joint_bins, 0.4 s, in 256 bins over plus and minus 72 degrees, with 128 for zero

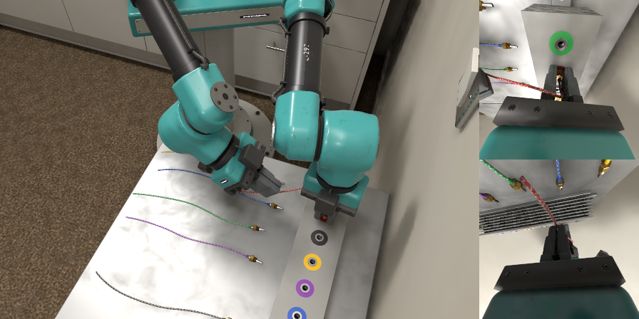R joints -12 61 66 44 31 -88, 809 27 89, 39 69 -61, -87 49 0, 1. L joints -11 77 29 -21 76 -21, 865 121 77, 5 0 -100, 60 80 3, 12. Camera 1203 -96 739, -58 10 -81, 16 99 1

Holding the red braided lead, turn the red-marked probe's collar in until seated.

128 128 128 128 128 128 8 128 128 128 128 128 135 68
